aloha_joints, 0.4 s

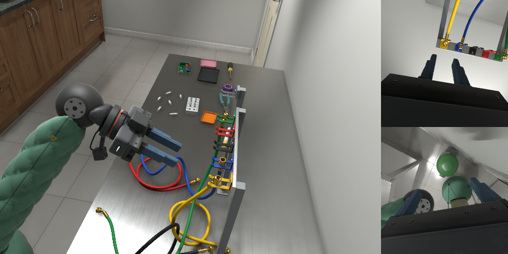R joints 141 -3 -144 112 -34 37 -121, 636 78 214, 0 0 -100, 0 -100 0, 110. L joints 58 -8 49 123 146 83 -32, 663 703 398, 58 69 -42, -76 65 0, 36. Torso joints 676. Camera 1024 476 818, -63 46 -63, 53 84 9
[1.017, -0.133, 0.847, 2.145, 2.550, 1.441, -0.550, 0.32, 2.457, -0.051, -2.518, 1.963, -0.594, 0.654, -2.118, 1.00, 0.676]

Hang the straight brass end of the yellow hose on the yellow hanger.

done
